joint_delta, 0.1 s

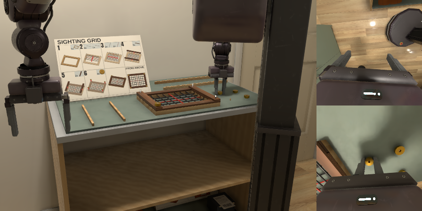R joints 16 106 -96 102 -10 3 -24, 101 -562 28, 0 0 -100, -93 -37 0, 24. L joints 107 59 -128 103 -65 3 -111, 450 328 162, 0 0 -100, -88 -47 0, 110. Torso joints 830. Base. Camera -15 939 463, 26 -91 -32, -96 -27 0

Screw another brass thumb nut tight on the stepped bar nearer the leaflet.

R523552499541476509491476 L500501500500500500500500 B500500500
